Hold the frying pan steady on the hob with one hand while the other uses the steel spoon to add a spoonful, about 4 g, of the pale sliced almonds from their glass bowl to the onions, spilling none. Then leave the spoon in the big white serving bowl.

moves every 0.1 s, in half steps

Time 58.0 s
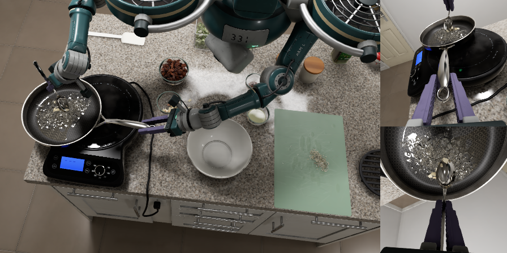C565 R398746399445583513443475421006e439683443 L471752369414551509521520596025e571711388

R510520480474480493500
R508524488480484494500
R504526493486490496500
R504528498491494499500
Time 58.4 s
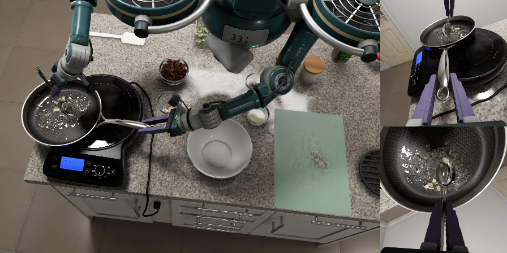C565 R399750397448585499450468420006e439682450 L471752369414551509521520596025e571711388

R500526500493496500500
R491520504497498498500
R480512509499502497500
R472504511502504497500
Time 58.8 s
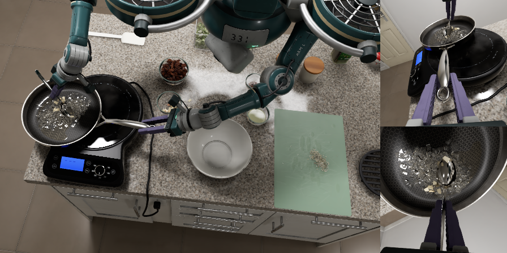C565 R397754398449586496450466420006e439682450 L471752369414551509521520596025e571711388

R470502514503506495500
R471502519508514488500
R478502524512524481500
R485502524514526478500
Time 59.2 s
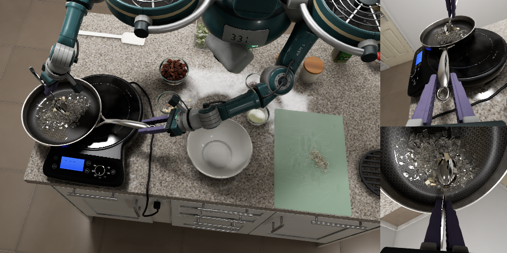C565 R392754401458590506439476425006e439683447 L471752369414551509521520596025e571711388

R491502518513524480500
R494502517512520481500
R494500517512520481500
R493498522510520480500
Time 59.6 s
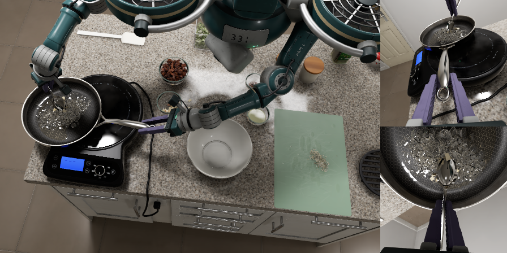C565 R391755404470594517428489432006e439685439 L471752369414551509521520596025e571711388

R493492522507520478500
R495482516496510483500
R496474507487498491500
R500474496480490494500
